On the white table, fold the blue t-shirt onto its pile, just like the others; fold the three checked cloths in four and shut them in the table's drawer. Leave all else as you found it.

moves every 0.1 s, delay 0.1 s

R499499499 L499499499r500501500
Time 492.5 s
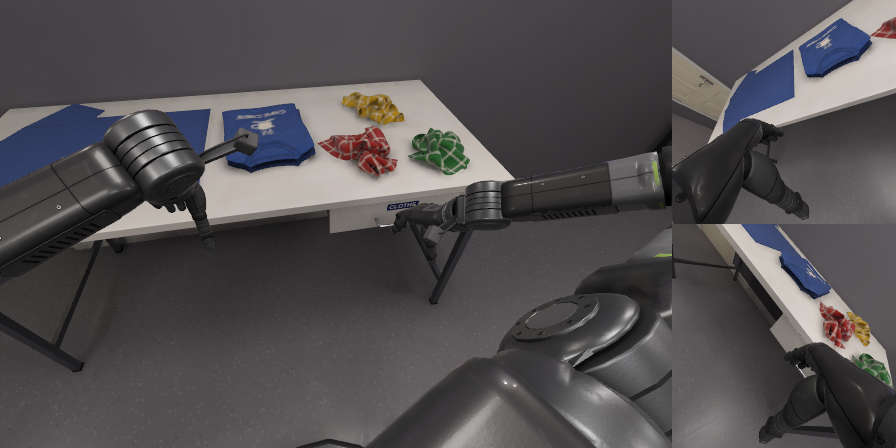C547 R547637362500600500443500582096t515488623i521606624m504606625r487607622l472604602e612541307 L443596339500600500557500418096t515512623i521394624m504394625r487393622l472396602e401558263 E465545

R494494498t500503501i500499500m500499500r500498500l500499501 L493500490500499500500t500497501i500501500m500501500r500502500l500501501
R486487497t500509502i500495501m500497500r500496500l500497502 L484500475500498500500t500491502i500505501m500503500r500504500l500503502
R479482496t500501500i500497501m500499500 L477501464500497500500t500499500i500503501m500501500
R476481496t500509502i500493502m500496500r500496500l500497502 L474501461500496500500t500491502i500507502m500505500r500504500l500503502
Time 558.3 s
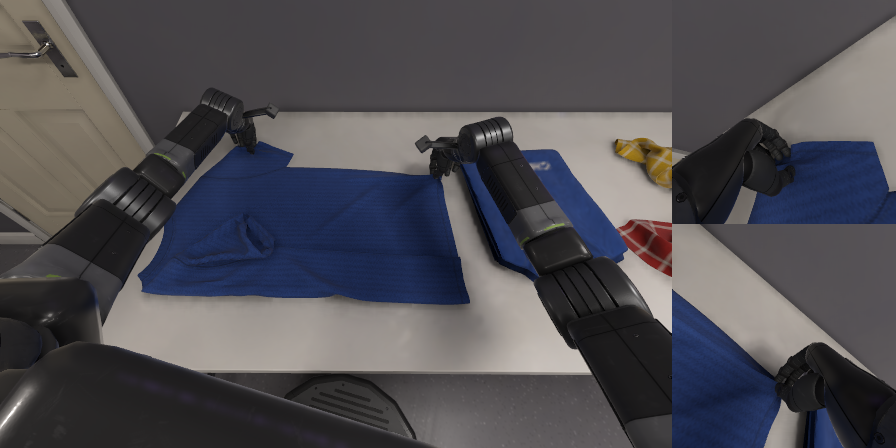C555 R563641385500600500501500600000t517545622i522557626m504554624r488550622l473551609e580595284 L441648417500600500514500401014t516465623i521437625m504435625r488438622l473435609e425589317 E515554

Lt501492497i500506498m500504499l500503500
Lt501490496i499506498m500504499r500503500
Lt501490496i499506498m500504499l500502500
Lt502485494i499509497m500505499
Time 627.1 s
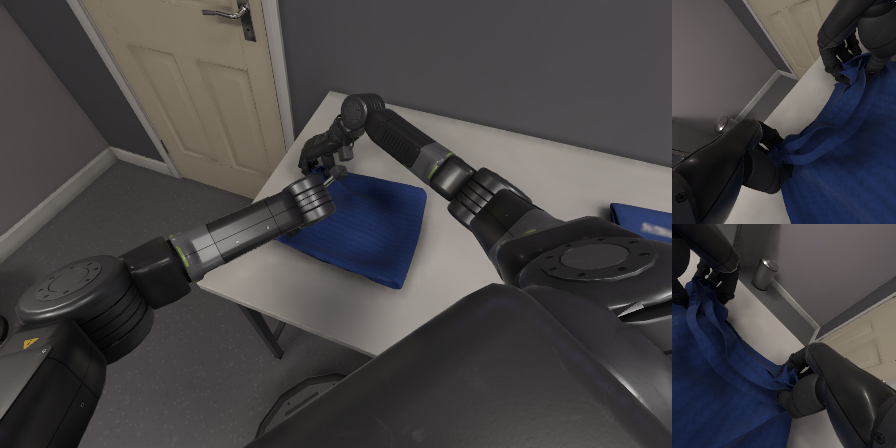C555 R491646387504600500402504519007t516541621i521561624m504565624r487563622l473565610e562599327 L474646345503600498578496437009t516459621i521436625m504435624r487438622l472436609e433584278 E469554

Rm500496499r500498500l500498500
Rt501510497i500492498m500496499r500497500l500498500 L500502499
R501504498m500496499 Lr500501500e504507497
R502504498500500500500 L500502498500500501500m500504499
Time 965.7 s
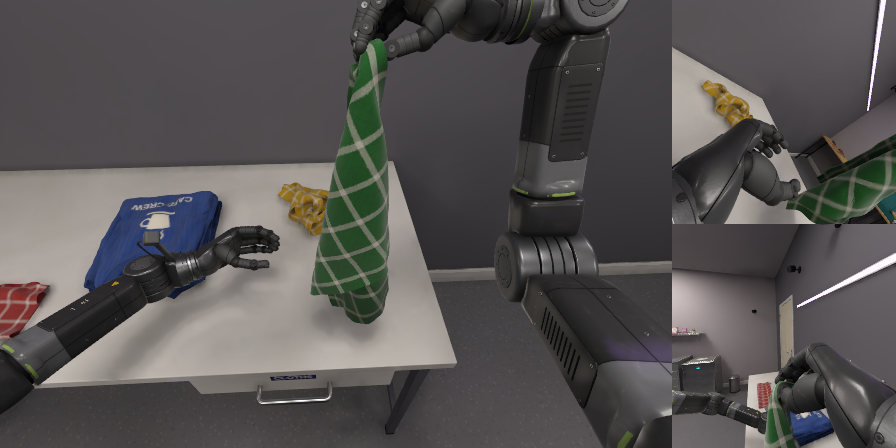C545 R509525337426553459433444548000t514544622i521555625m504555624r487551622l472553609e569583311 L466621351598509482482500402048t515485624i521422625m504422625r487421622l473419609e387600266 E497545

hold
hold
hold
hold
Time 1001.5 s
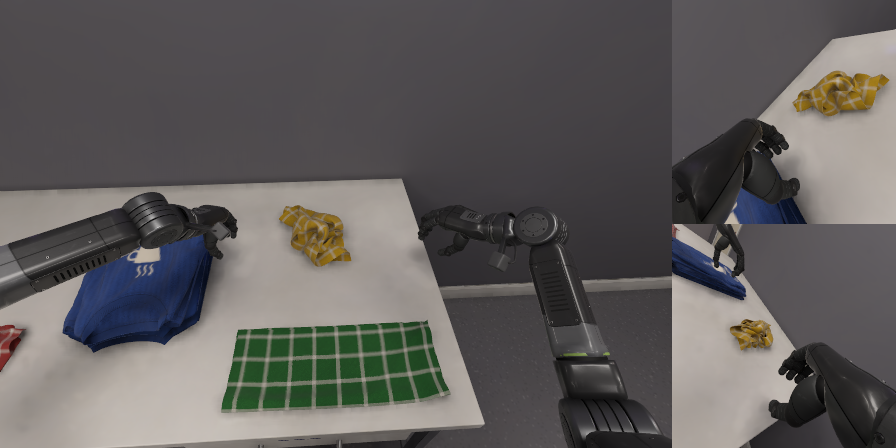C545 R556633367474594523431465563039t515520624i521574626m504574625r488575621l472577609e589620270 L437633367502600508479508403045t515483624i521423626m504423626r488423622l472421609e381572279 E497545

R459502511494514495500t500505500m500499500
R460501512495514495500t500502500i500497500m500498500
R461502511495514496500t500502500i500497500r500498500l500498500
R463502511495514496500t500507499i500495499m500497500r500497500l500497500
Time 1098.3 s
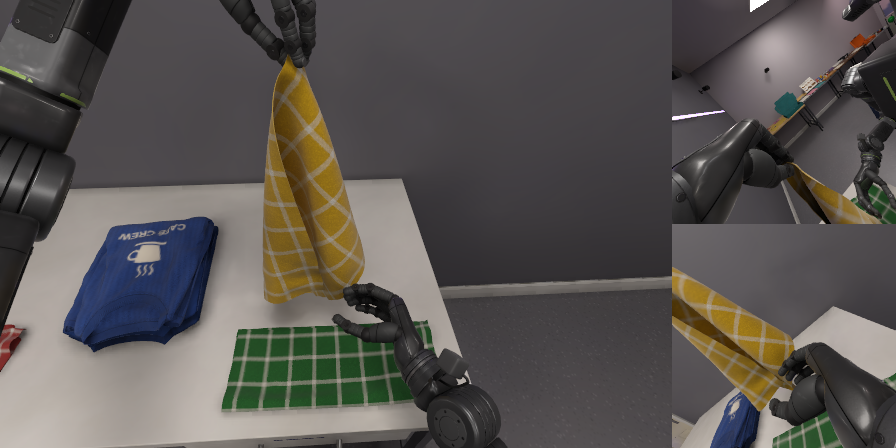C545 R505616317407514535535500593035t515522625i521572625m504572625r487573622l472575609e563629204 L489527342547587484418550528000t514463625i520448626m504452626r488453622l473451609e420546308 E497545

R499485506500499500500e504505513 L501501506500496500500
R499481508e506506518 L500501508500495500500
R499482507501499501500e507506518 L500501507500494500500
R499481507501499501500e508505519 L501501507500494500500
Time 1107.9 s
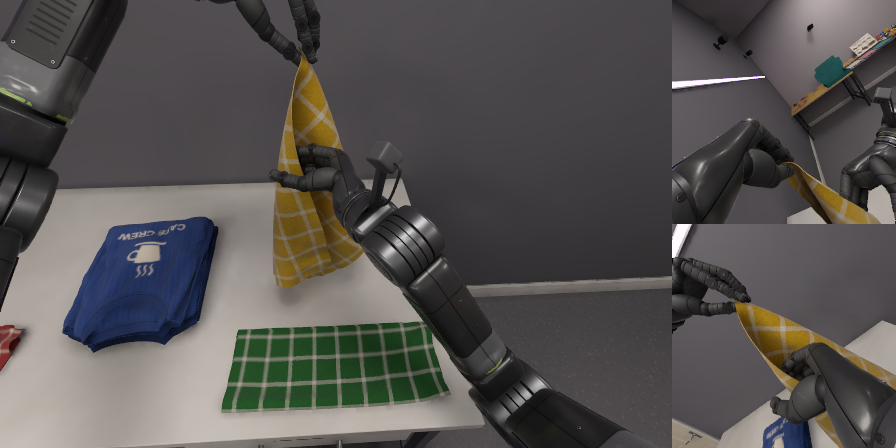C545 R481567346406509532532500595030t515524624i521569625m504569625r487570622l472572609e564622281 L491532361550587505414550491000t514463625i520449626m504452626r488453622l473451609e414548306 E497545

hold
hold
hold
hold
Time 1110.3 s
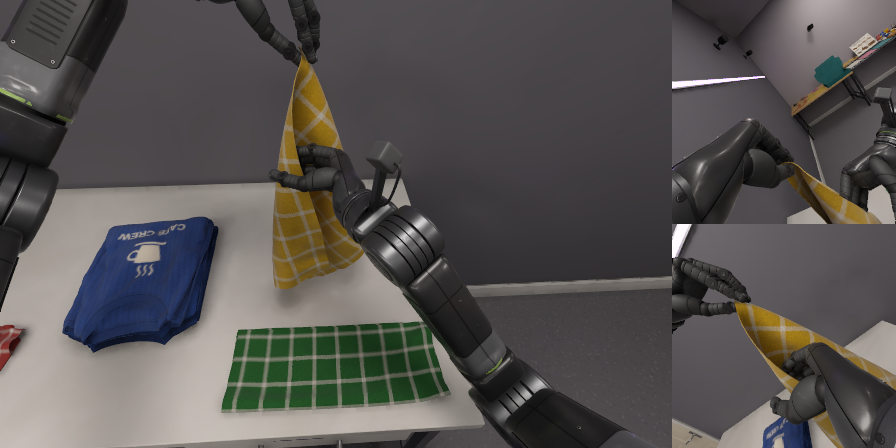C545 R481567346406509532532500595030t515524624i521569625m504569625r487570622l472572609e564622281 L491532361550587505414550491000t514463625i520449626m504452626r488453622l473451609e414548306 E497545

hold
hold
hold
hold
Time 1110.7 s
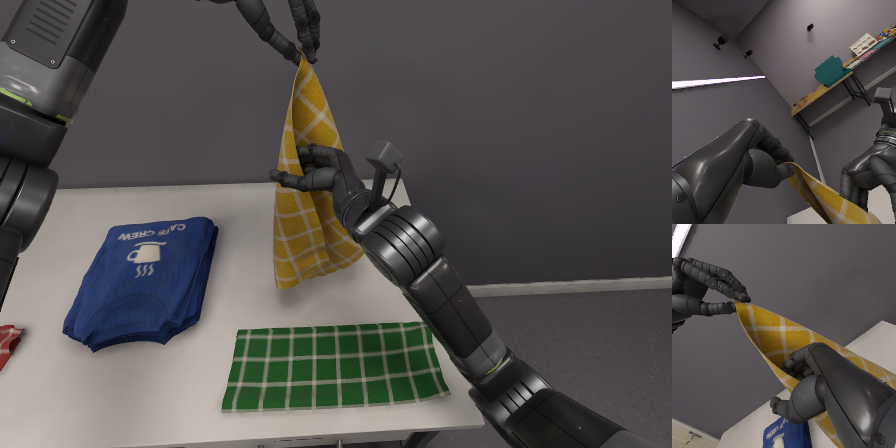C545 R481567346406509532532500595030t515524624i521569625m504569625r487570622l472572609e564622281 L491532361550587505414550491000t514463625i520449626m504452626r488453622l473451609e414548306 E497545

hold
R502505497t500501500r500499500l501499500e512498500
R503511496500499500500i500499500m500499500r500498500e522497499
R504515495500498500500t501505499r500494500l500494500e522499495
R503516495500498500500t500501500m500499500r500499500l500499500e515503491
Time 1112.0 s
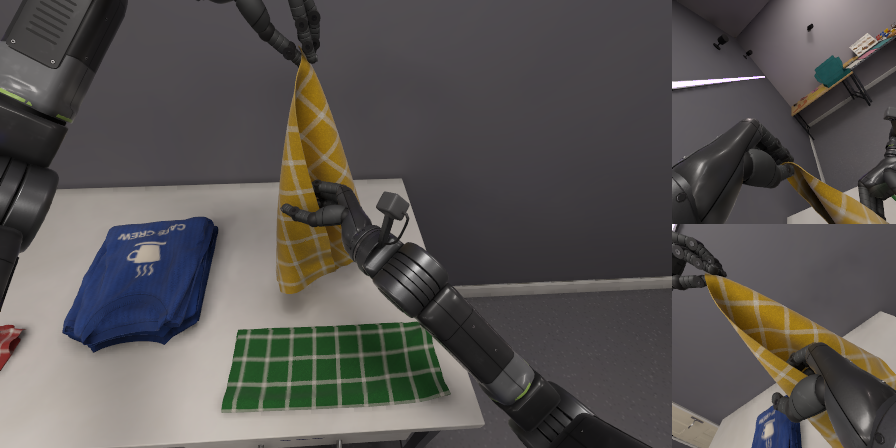C545 R484582343404510526526500596022t515529624i521566625m504566625r487566622l472567610e577624272 L491532361550587505414550491000t514463625i520449626m504452626r488453622l473451609e414548306 E497545

R504515498500497499500t500504500i500498500m500499500r500495500l500495500
R504515498500496499500t500501500i500501500m500501500r500499500l500499500
R504515498500496499500i500500501m500500501r500501500l500502500
R504515498500497500500m500499500l500503500e515496496
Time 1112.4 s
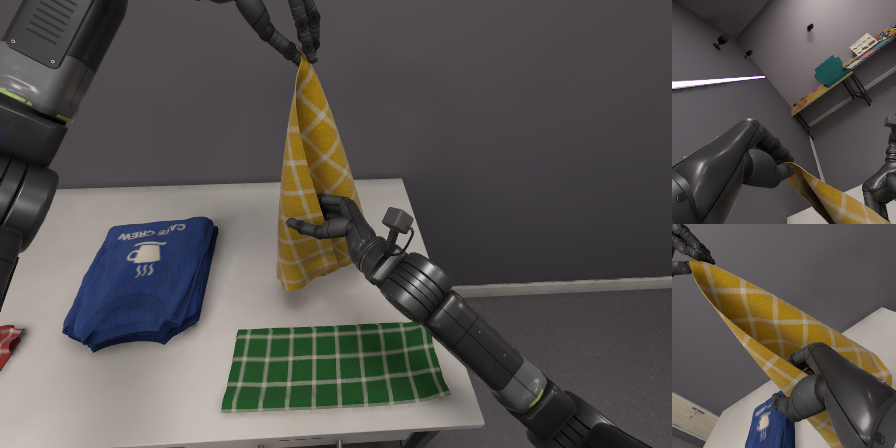C545 R485589342403512522522500598020t515530624i521565625m504565625r487563622l472565610e582624270 L491532361550587505414550491000t514463625i520449626m504452626r488453622l473451609e414548306 E497545

R504515498500497500500i500499500m500499500e514495496
R505515498500497499500l500500499
R504515497500497499500l500499500
R504516498500497499500t500501500i500499500r500498500l500498500
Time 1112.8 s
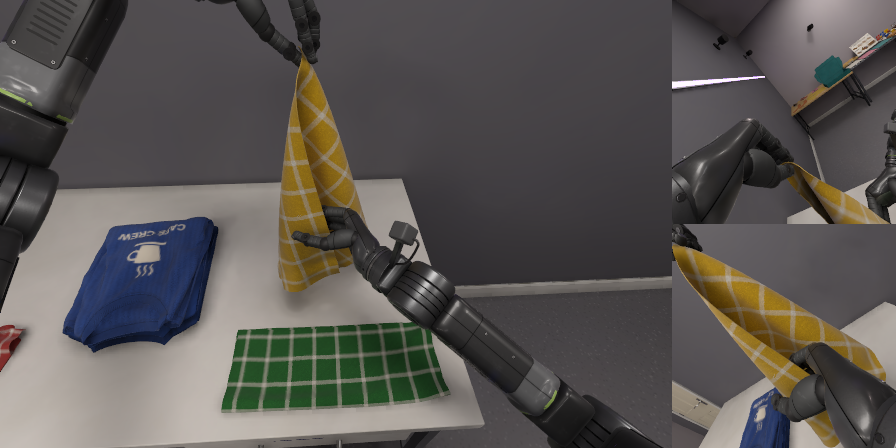C545 R487596342402512517517500598021t515529624i521565626m504565625r487565622l472568609e588622268 L491533361550587505414550491000t514463625i520449626m504452626r488453622l473451609e414549306 E497545

R504515498500496499500m500499500r500499500l500499500
R504515499500497499500
R504515499l500501500
R503516498
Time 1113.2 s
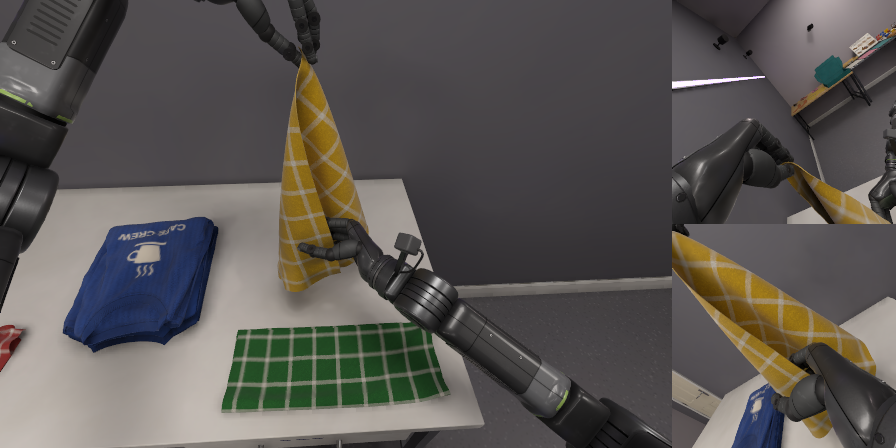C545 R488602341402514513513500599020t515529624i521564626m504564625r487564622l472566609e592621266 L491533361550587505414550491000t514463625i520449626m504452626r488453622l473451609e414549306 E497545

R503515498
R504515499
R504515499
R504516500
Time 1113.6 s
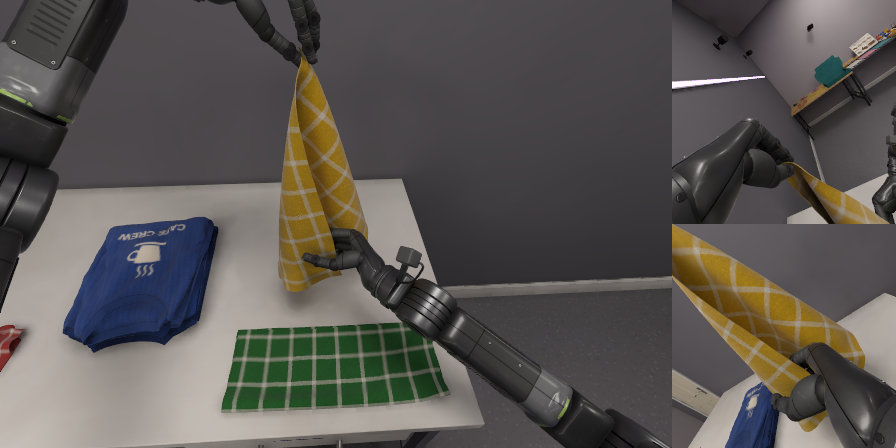C545 R490609341402514513513500599020t515529624i521564626m504564625r487564622l472567609e593622263 L491533361550587505414550491000t514463625i520449626m504452626r488453622l473451609e414549306 E497545

R503515499
R503516499
R503516499
R504514499
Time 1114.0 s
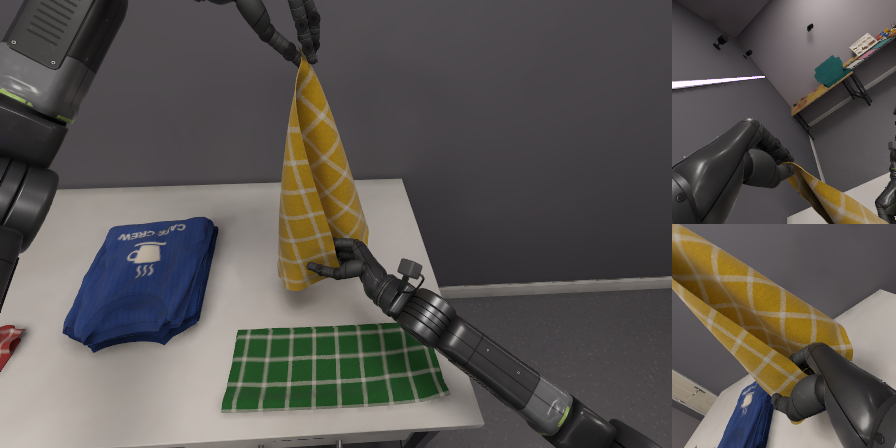C545 R491616341402514513513500599020t515529624i521564626m504564625r487564622l472567609e593622260 L491533361550587505414550491000t514463625i520449626m504452626r488453622l473451609e414549306 E497545

R503509499
hold
hold
hold
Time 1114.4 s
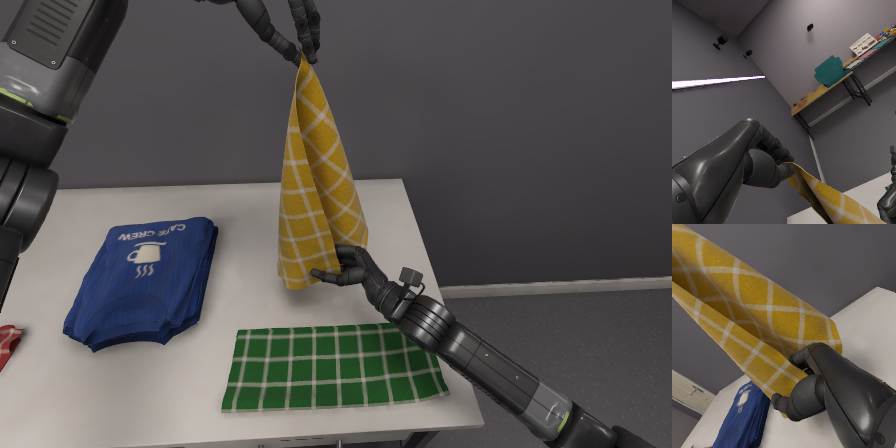C545 R492620341402514513513500599020t515529624i521564626m504564625r487564622l472567609e594623259 L491533361550587505414550491000t514463625i520449626m504452626r488453622l473451609e414549306 E497545

hold
hold
R499498499
hold
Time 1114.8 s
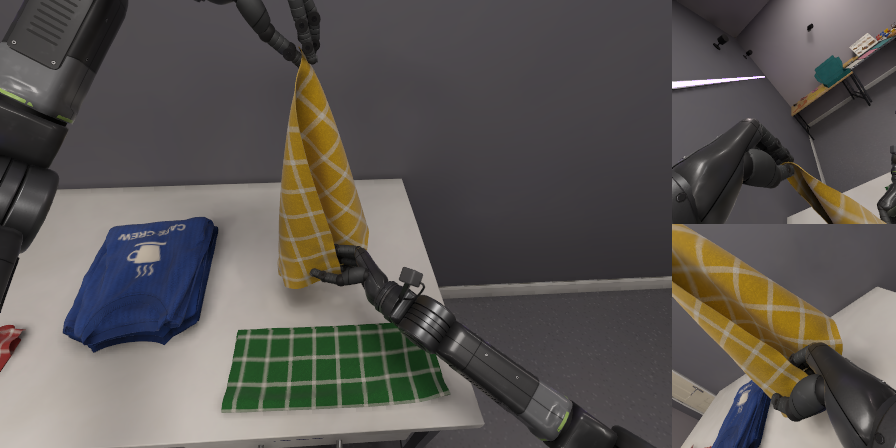C545 R492620341402514513513500599020t515529624i521564626m504564625r487564622l472567609e594623259 L491533361550587505414550491000t514463625i520449626m504452626r488453622l473451609e414549306 E497545

hold
hold
R502502499
R505504500l500499500
R507506500
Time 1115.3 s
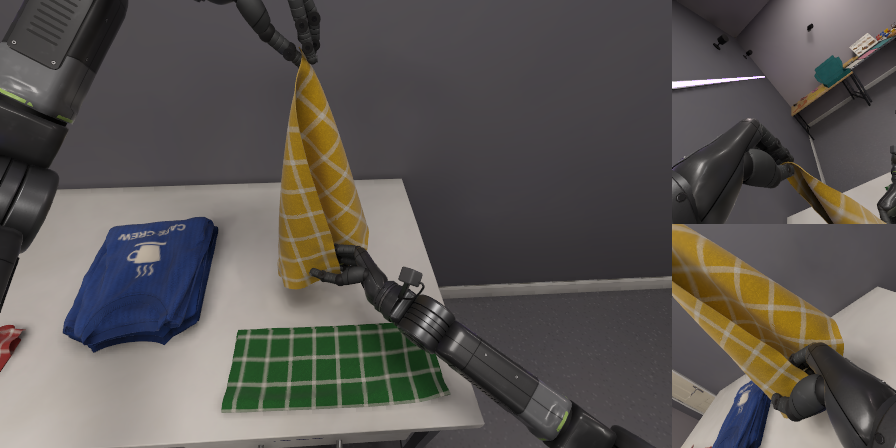C545 R492620341402514513513500599020t515529624i521564626m504564625r487564622l472567609e594623259 L491533361550587505414550491000t514463625i520449626m504452626r488453622l473451609e414549306 E497545

R507505501i500499500r500499500l500498500
R507506501r500500499l501500500
R506505501r500499500l500499500
R506505500t500501500m500499500l500501500
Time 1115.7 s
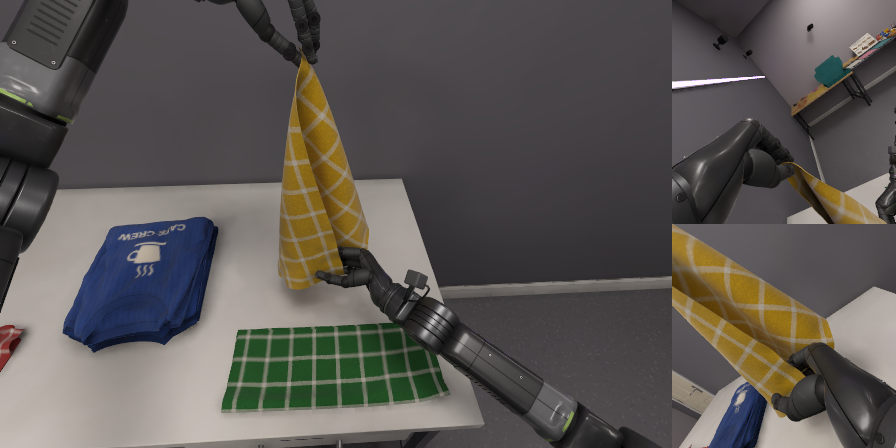C545 R495623342402514513513500599019t515529624i521563626m504564625r487564622l472565609e596622258 L491533361550587505414550491000t514463625i520449626m504452626r488453622l473451609e414549306 E497545

R506504500
R504503500
Rr500501500
hold
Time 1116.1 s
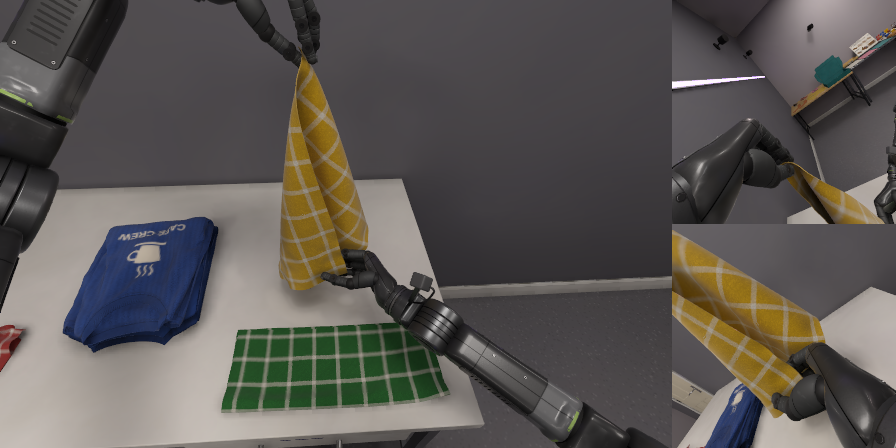C545 R497625342402514513513500599018t515530624i521563626m504563625r487563622l472566609e597621258 L491533361550587505414550491000t514463625i520449626m504452626r488453622l473451609e414549306 E497545

Rl500499500
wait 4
R503499499r500499500
R505498500i500499500r500498500l500499500
R507498500t500501500r500499500
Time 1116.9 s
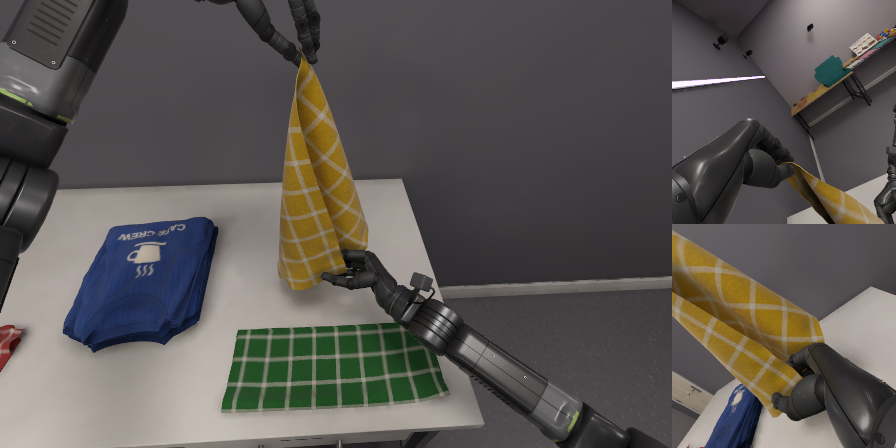C545 R497625342402514513513500599018t515530624i521563626m504563625r487564622l472566609e597621258 L491533361550587505414550491000t514463625i520449626m504452626r488453622l473451609e414549306 E497545

R507498500500499500500t499500500r500499500
R507498500t500501500m500499500
R506498500
R504499499
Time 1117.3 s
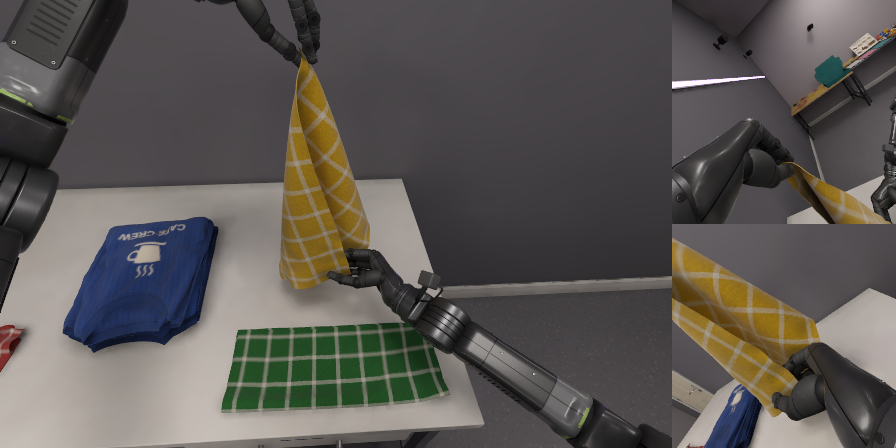C545 R500625343402514512512500599017t515531624i521562626m504563625r487563622l472565609e600619259 L491533361550587505414550491000t514463625i520449626m504452626r488453622l473451609e414549306 E497545

R502499499
hold
hold
Rt500501500i500499500m500498500r500499500l500499500
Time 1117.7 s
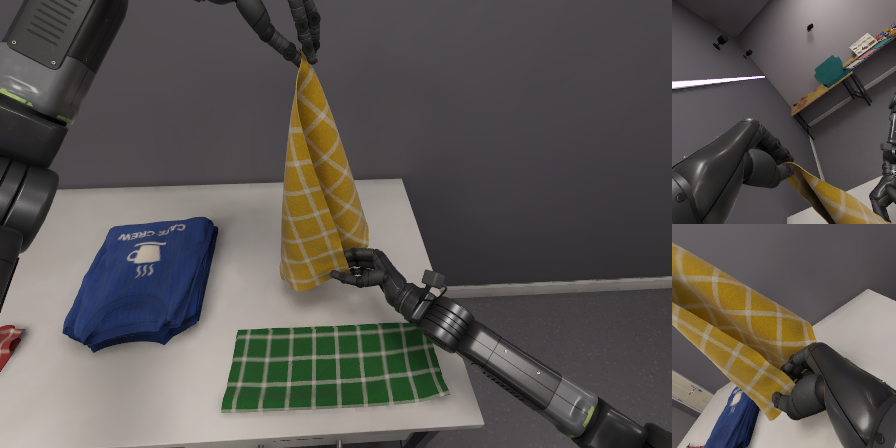C545 R501625343402514512512500599016t515531624i521562626m504562625r487562622l472565609e601618259 L491533361550587505414550491000t514463625i520449626m504452626r488453622l473451609e414549306 E497545

Rt500504499i500497499m500499499r500494500l500494500
Rt500502500i500497500m500498500r500497500l500498500
Rt500502500i500499500m500499500r500496500l500496500
Rt501506498i500497499m500498500r500497500l500497500
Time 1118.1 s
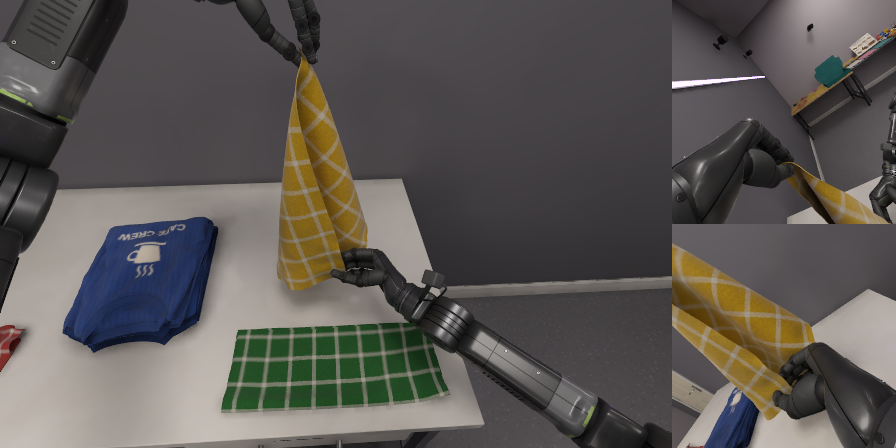C545 R501625343402514512512500599011t515534624i521560625m504561625r487558622l472561609e601618259 L491533361550587505414550491000t514463625i520449626m504452626r488453622l473451609e414549306 E497545

Rt500501500i500499500m500499500r500500499l500499500
Rt500504499i500497500m500499500r500498500l501497500
Rt499497501i500500501m500499500r500502500l501501500
Rt500501500i500499500r500498500l500498500
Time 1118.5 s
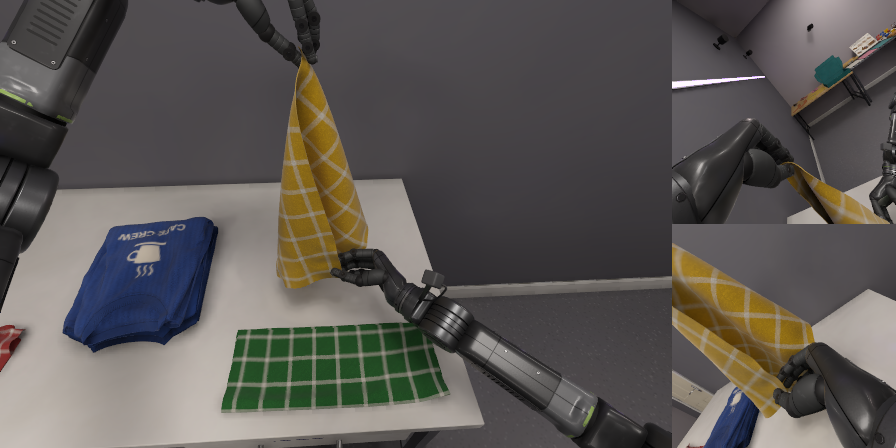C545 R501625343402514512512500599007t516537623i521558625m504559625r487557622l472559609e601618259 L491533361550587505414550491000t514463625i520449626m504452626r488453622l473451609e414549306 E497545

Rt501506498i500496498m500498499r500497500l500497500
Rt500501501i500499500m500497500r500499500l500501500
R500499500t500501500i500498500m500499500r500497500l500498500
Rt500506498i500495499m500499500l500498500
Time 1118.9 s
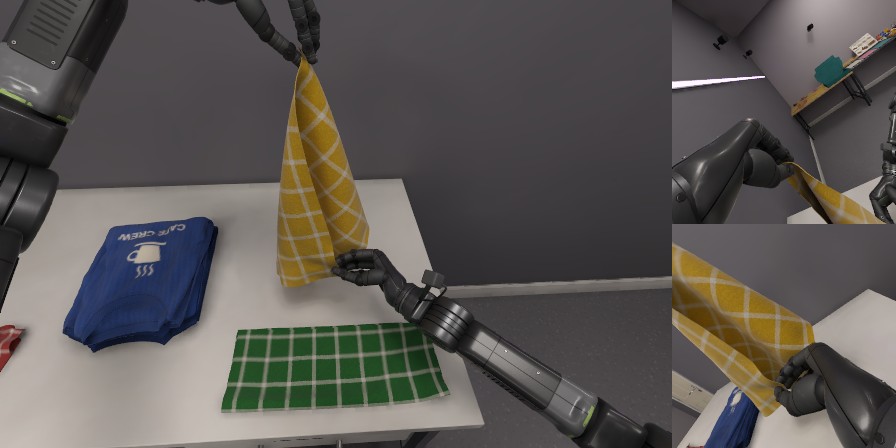C545 R501625343402514512512500599001t516540623i521555624m504557624r487555622l472556609e601618259 L491533361550587505414550491000t514463625i520449626m504452626r488453622l473451609e414549306 E497545

Rt501514495i499491497m500497499r500496500l500496500
Rt501512496
Rt501511496m500497499
Rt502511496i500491497l500499500
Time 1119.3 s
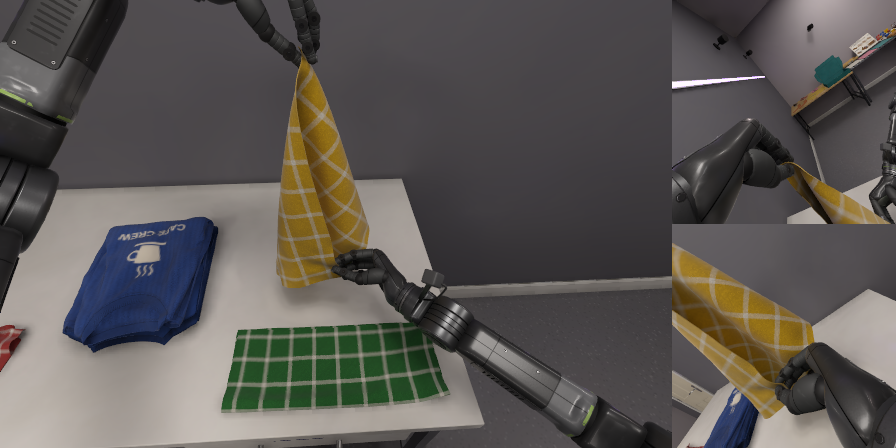C545 R501625343402514512512500599000t515542623i520554625m504554624r487551622l472554609e601618259 L491533361550587505414550491000t514463625i520449626m504452626r488453622l473451609e414549306 E497545

Rt502512496r500499500l500499500
Rm500498500
Rl500499500
Rt502512495i499490496r500499500l500499500
Rm500498499l500498500
Rr500499500
hold
R500499499
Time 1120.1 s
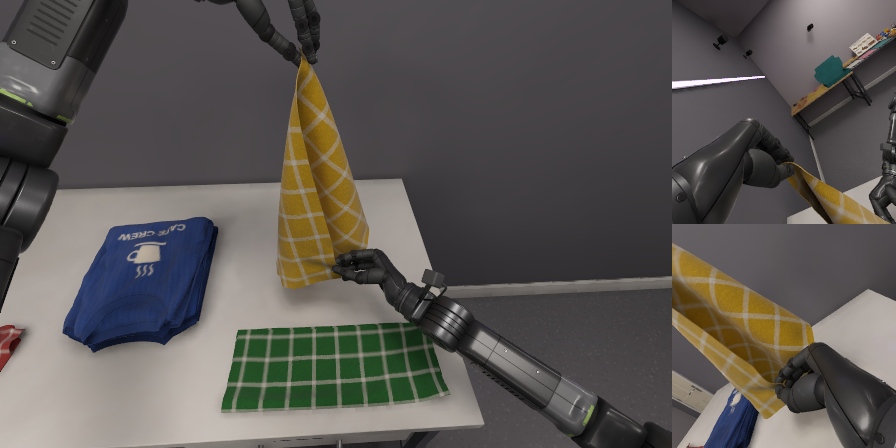C545 R501625343402514512512500599000t515543623i521554625m504553624r487549622l472550609e601618259 L491533361550587505414550491000t514463625i520449626m504452626r488453622l473451609e414549306 E497545

hold
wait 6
Re497504496
hold
Re493508492
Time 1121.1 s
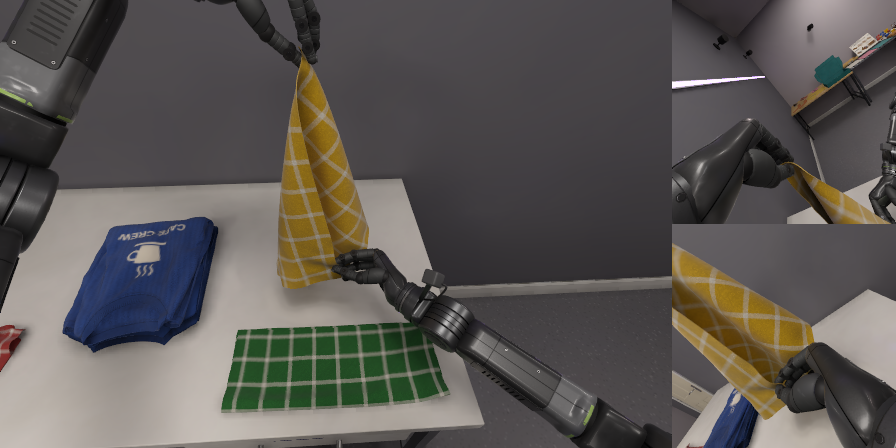C545 R501625343402514512512500599000t515543623i521554625m504553624r487549622l472550609e601618258 L491533361550587505414550491000t514463625i520449626m504452626r488453622l473451609e414549306 E497545

hold
Re489510490
Re487511489
Re485512487
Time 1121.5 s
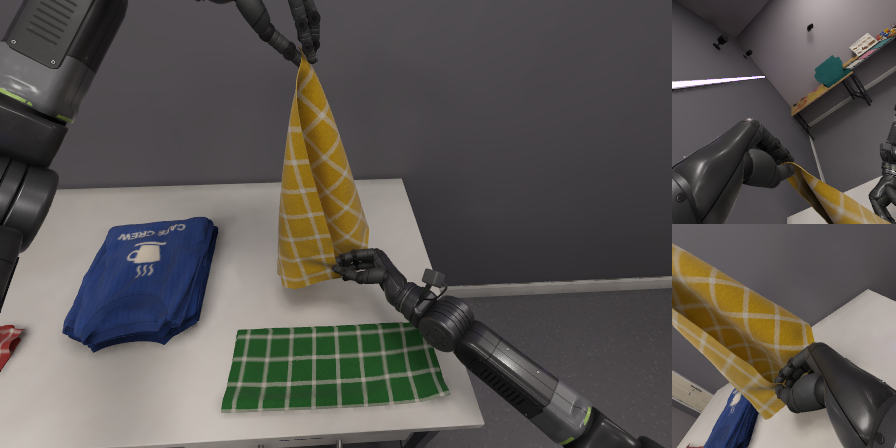C545 R501624343402514512512500599000t515543623i521554625m504553624r487549622l472550609e598621256 L491533361550587505414550491000t514463625i520449626m504452626r488453622l473451609e414549306 E497545

Re483513486
Re478515484
Re472517482
R502498500e473514485 L498499499500499500500
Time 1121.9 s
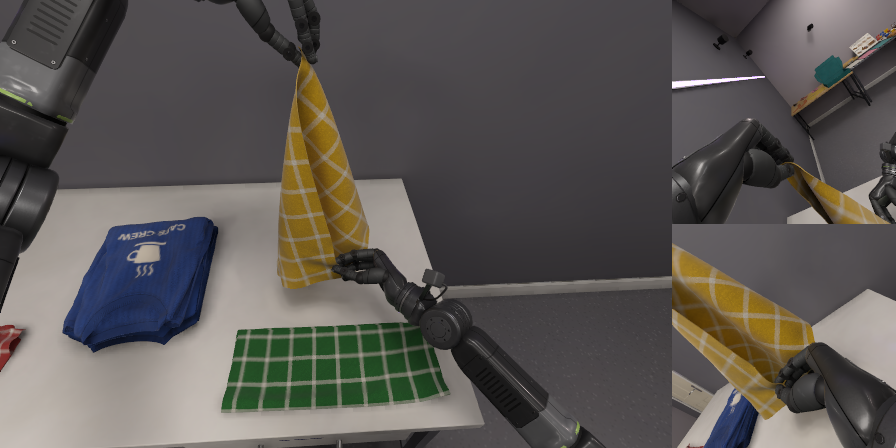C545 R501624343402514512512500599000t515543623i521554625m504553624r487549622l472550609e591626250 L491533361550587505414550491000t514463625i520449626m504452626r488453622l473451609e414549306 E497545

R509495507500497499500e495502502 L491500499500495501500
R517492514500494498500e518488521 L484502500500490502500
R522490518500492498500e527482529 L480503501500488502500
R522490518500492498500e521483526 L480503501499487502500
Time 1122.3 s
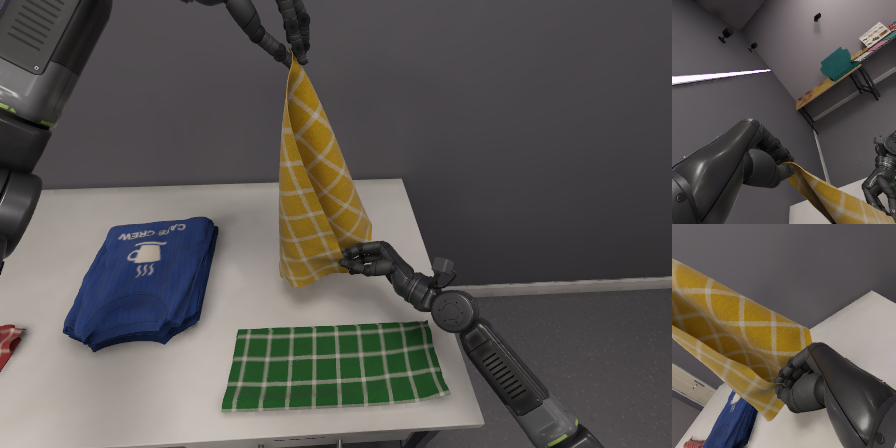C545 R506623347401515506506500600000t515543623i521554625m504553624r487549622l472550609e588628250 L486533362547588510414548483000t514463625i520449626m504452626r488453622l473451609e411549305 E497545

R521489517500492499500 L480503501499487502500
R521487517501493498500 L480503500500488502500
R520486516502496493500 L480505501499488503500
R519484515503499489500 L481506502499488503500
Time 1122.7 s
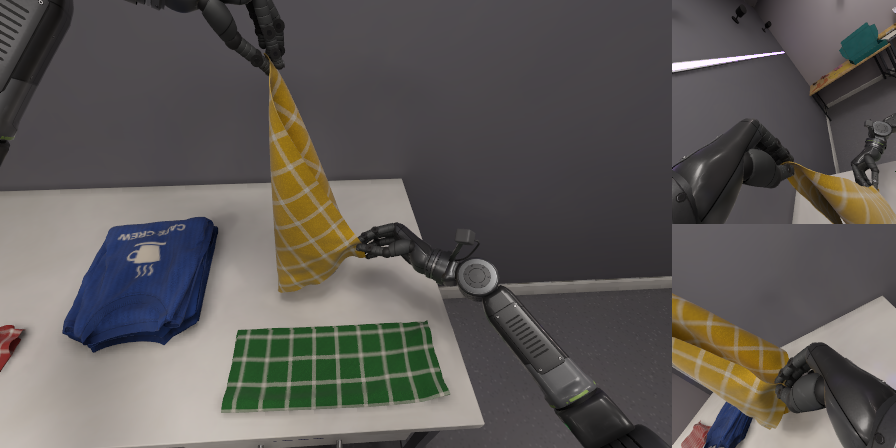C545 R515619354402518496496499600000t515543623i521554625m504553624r487549622l472550609e595622260 L478535363543589517417546467000t514463625i520449626m504452626r488453622l473451609e402550300 E497545

R517482513503500486500 L483506503499487502500
R517481513504500485500 L484507503499487502500
R516482513504501485500 L484507504499487502500
R516482513504501485500 L484508504499488502500
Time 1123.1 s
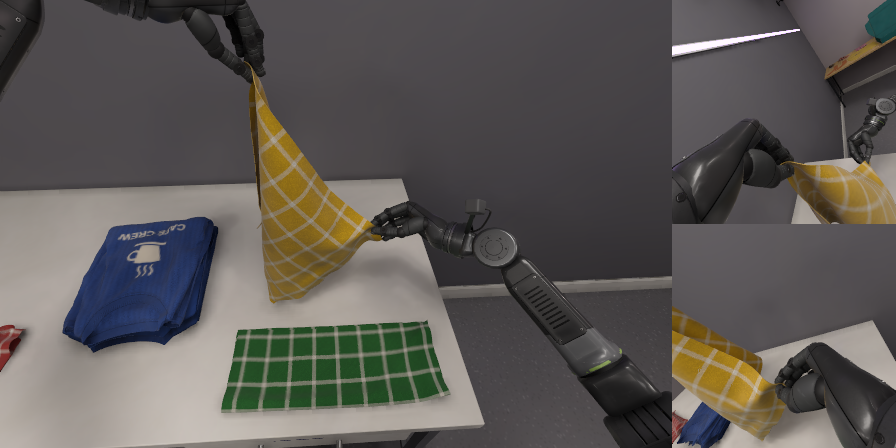C545 R522613360407537497495495600000t515544623i521554625m504553624r487549622l472550609e602614267 L471539365536591522423542452000t514463625i520449626m504452626r488453622l473451609e395551296 E497545

R515481512505501485500 L484508504499488502500
R515480512505500485500 L485509504499488502500
R513480511504501486500 L486510504499488502500
R512479511504501485500 L488512504498488502500
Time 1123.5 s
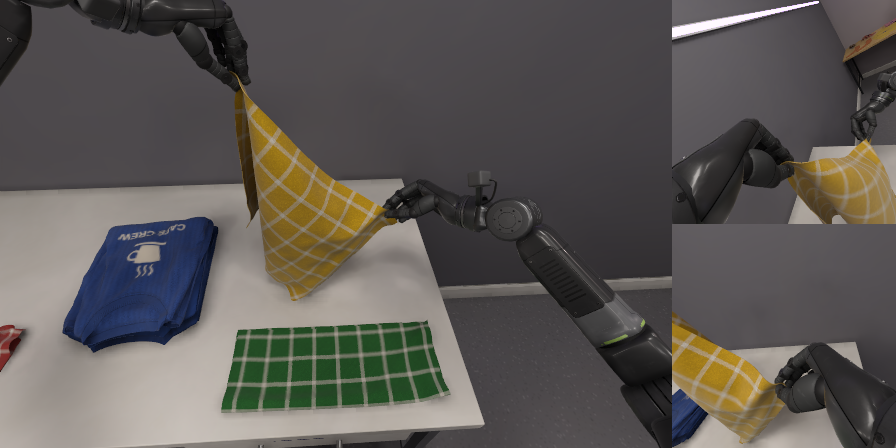C545 R529606366417556501495490599000t515544622i521554625m504553624r487549622l472550609e606606274 L464543367529592526431539439000t514463625i520449626m504452626r488453622l473451609e391551292 E497545

R510478511504501485500 L489513505498488502500
R510477511505501485500 L490513505498488502500
R510477510505501485500 L489513505499488501500e494499494
R509478509504501485500 L490513505499489501500
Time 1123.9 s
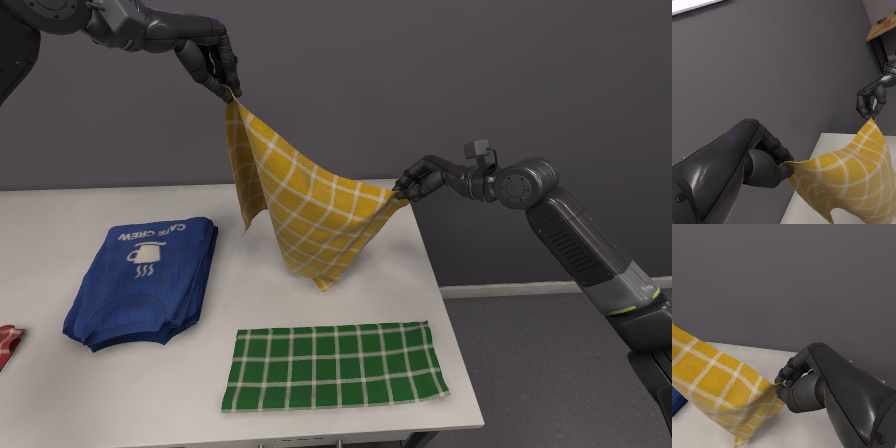C545 R534598371430572506494485599000t515544622i521554625m504553624r487549622l472550609e608598281 L459548370523593528442536427000t514463625i520448626m504452626r488453622l473451609e388551290 E497545

R509477510504501485500 L489513505499489501500
R509476510504500486500 L490513505498488502500
R507477510504500486500 L491514506498488502500
R505477509504501485500 L494514506498488501500
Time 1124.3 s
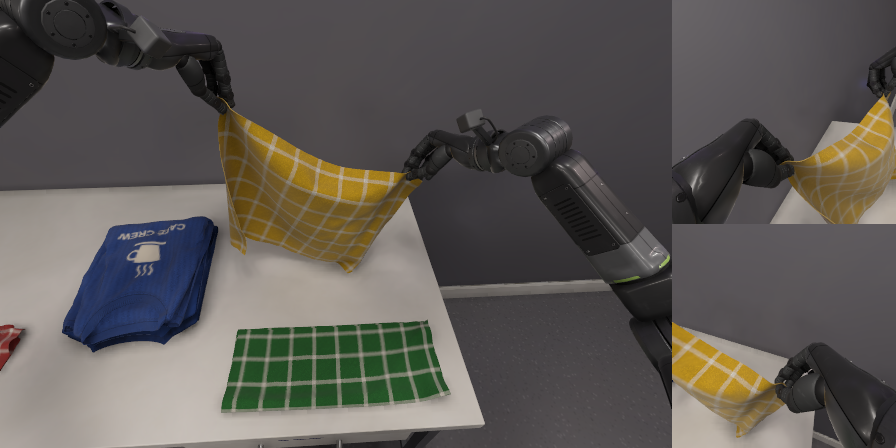C545 R538590375446584511491482598000t515544622i521554625m504553624r487549622l472550609e608590288 L455554373516594529454533417000t514463625i520448626m504452626r488453622l473451609e387551288 E497545

R503476509505501485500 L496515506498488501500
R502476509505501485500 L497515507498488501500
R501476508504501485500 L498515507498488501500
R501476508504501485500 L498515508498488501500
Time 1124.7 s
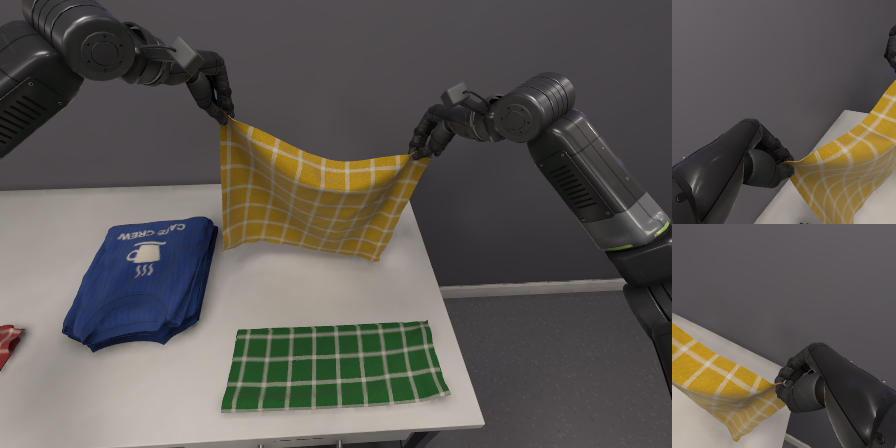C545 R540581380465592517488478597000t515544622i521555625m504553624r487549622l472550609e605582295 L453561376510595528468530410000t514463625i520448626m504452626r488453622l473451609e388552289 E497545

R500477508504500485500 L498515508498488501500
R501477509505500485500 L498515508498488501500
R500476508505501485500 L497515507498488501500
R501478507504501486500 L498513506499489500500
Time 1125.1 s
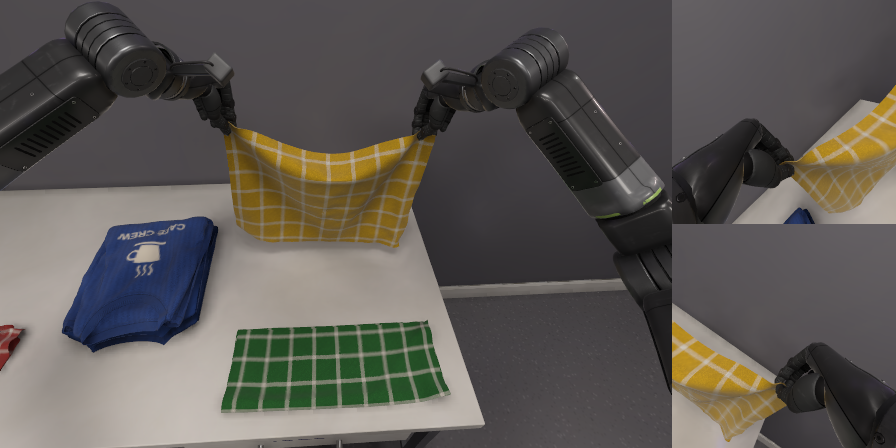C545 R541572384485596523483475595000t515544622i521555625m504553624r487549622l472550609e601574301 L452567379504596527484527405000t514463625i520448626m504452626r488453622l473451609e390553292 E497545

R500486504i499489496 L499508503499493500500
R500494501501500497500 L500502501
R500499499
hold
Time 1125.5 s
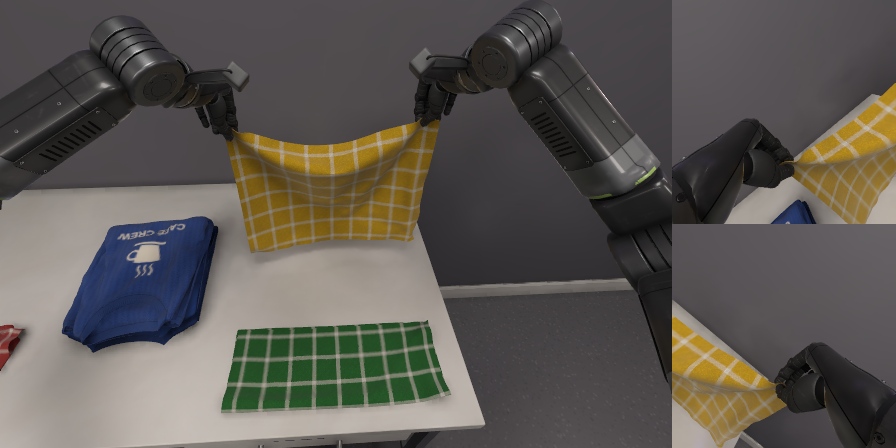C545 R542568386495597525482474595000t515544622i521555626m504553624r487549622l472550609e598569304 L451571381502597525492526404000t514463625i520448626m504452626r488453622l473451609e393554293 E497545

L500498498
hold
hold
R500500499 L499499498
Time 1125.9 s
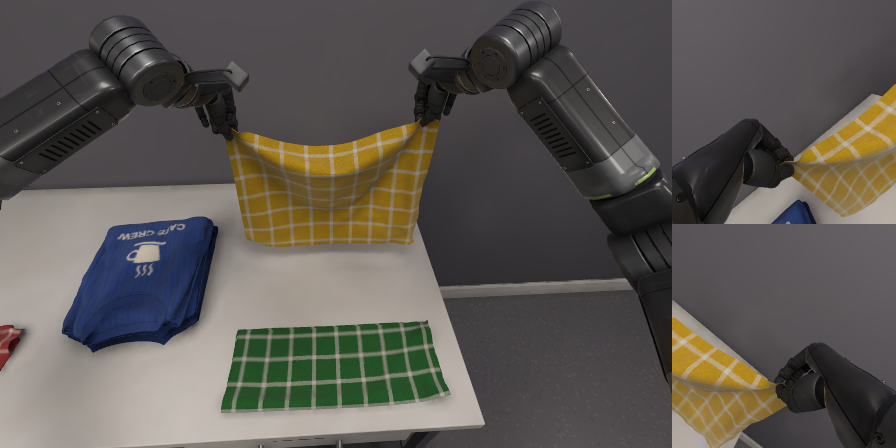C545 R542568386495597525482474595000t515544622i521555626m504553624r487549622l472550609e598569304 L451570381502597526492526404000t514463625i520448626m504452626r488453622l473451609e393554294 E497545

hold
hold
hold
hold
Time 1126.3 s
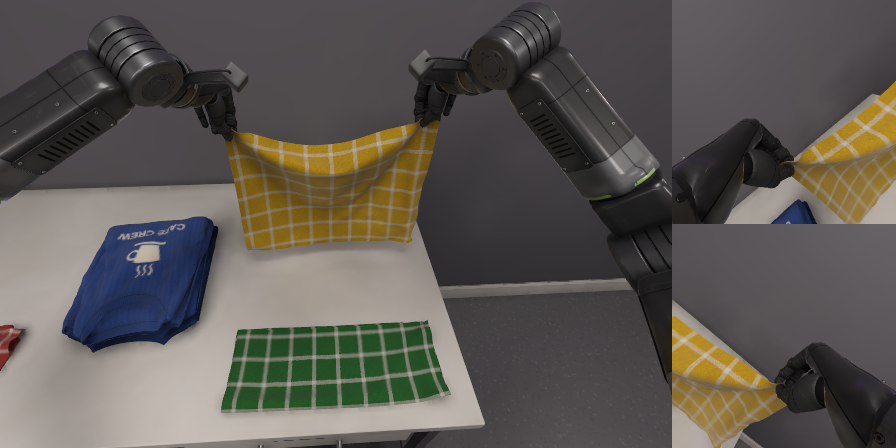C545 R542568386495597525482474595000t515544622i521555626m504553624r487549622l472550609e598569304 L451570381502597526492526404000t514463625i520448626m504452626r488453622l473451609e392554293 E497545

hold
hold
hold
hold
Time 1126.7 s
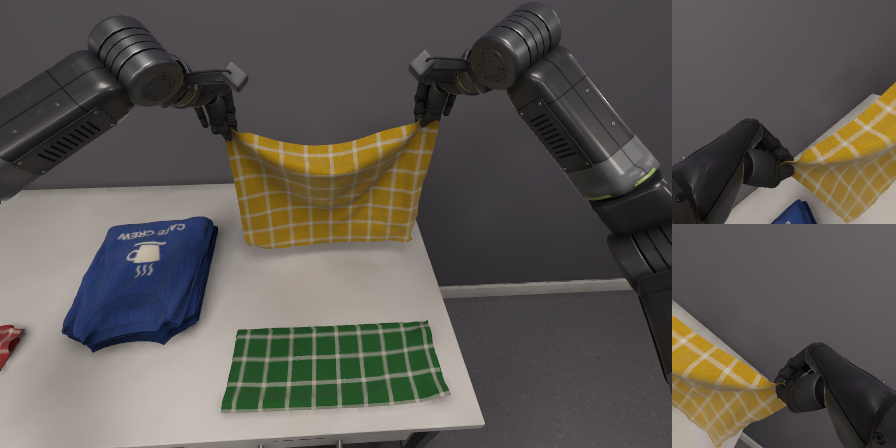C545 R542568386495597525482474595000t515544622i521555626m504553624r487549622l472550609e598569304 L451570381502597526492526404000t514463625i520448626m504452626r488453622l473451609e392554293 E497545

hold
hold
hold
hold
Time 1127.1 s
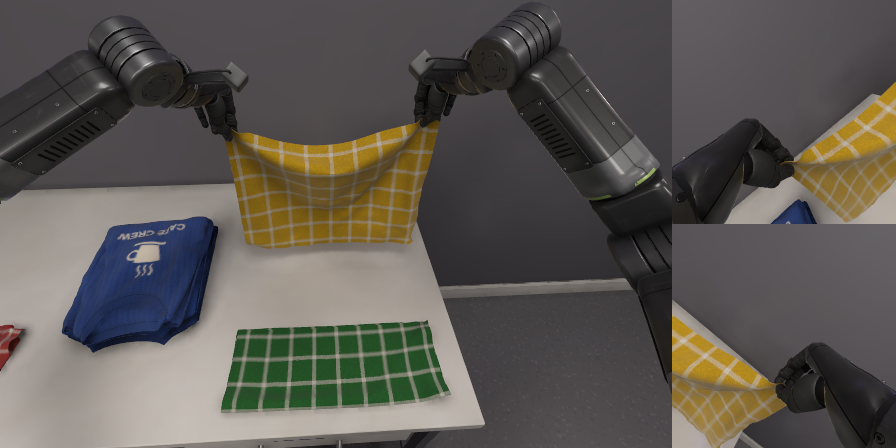C545 R542568386495597525482474595000t515544622i521555626m504553624r487549622l472550609e598569304 L451570381502597526492526404000t514463625i520448626m504452626r488453622l473451609e392554293 E497545

hold
hold
hold
hold
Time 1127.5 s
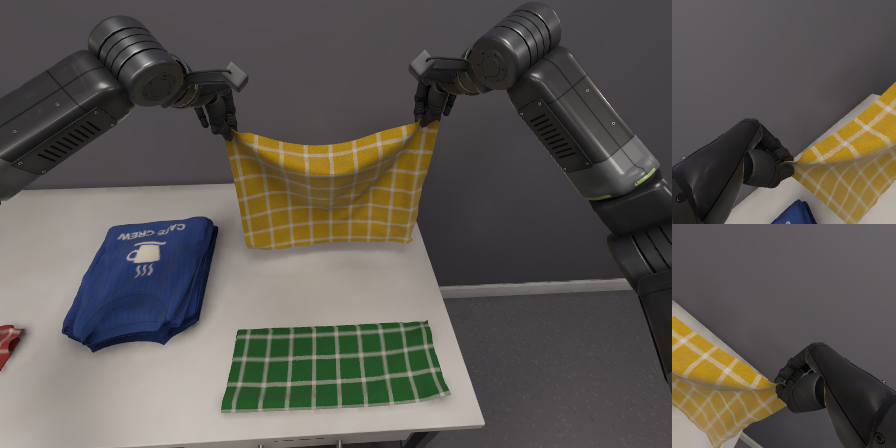C545 R542568386495597525482474595000t515544622i521555626m504553624r487549622l472550609e598569304 L451570381502597526492526404000t514463625i520448626m504452626r488453622l473451609e392554293 E497545

hold
hold
hold
hold
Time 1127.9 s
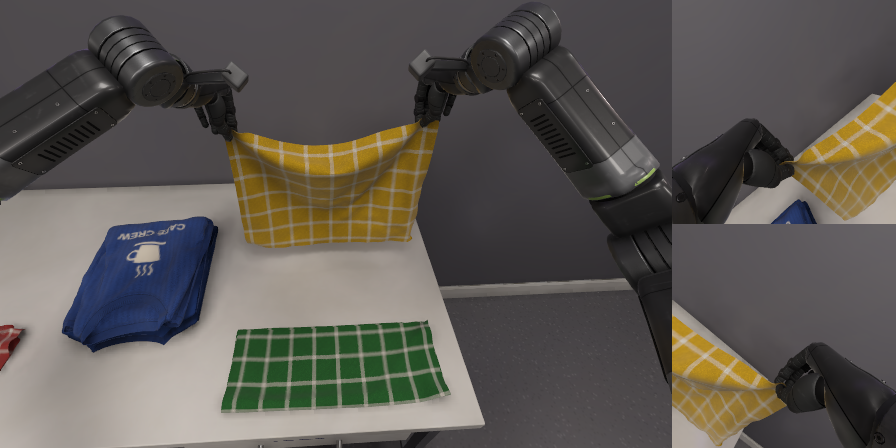C545 R542568386495597525482474595000t515544622i521555626m504553624r487549622l472550609e598569304 L451570381502597526492526404000t514463625i520448626m504452626r488453622l473451609e392554293 E497545

R501504501 L499504501
R501508503 L498509503
R502512504 L498513504
R502511504 L498512504e500502500
